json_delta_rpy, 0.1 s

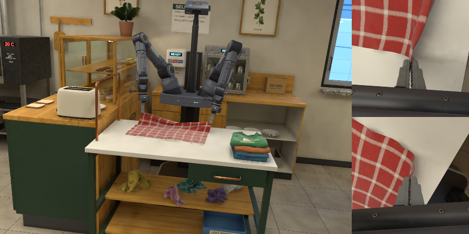R 382 -311 884, 6 4 -100, -90 -44 -7, 2. L 405 183 856, 15 -20 -97, -99 2 -16, 3. Base. Camera 2503 169 1452, -96 -11 -27, -13 99 6

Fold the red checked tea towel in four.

{"right": {"position": {"x": 8.5, "y": -1.9, "z": 3.4}, "rotation": {"roll": 0.3, "pitch": 0.4, "yaw": -2.9}, "grip": 0.03}, "left": {"position": {"x": 8.9, "y": -1.6, "z": 4.0}, "rotation": {"roll": 0.2, "pitch": 1.2, "yaw": -0.1}, "grip": 0.04}}
